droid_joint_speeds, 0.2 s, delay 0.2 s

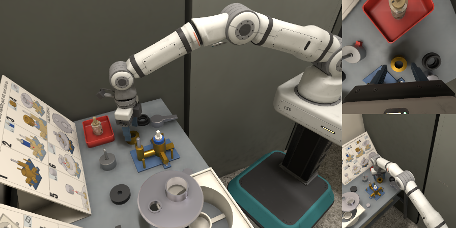R joints 25 64 51 0 66 -158, 717 -313 48, -1 0 -100, -73 -68 1, 66. Torso joints 498. Base. Camera 975 290 633, -46 -63 -63, -80 60 -3

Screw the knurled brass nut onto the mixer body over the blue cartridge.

[0.00, 0.03, 0.01, 0.00, -0.04, 0.00, 0.40, -0.001, 0.000, 0.000, 0.00]
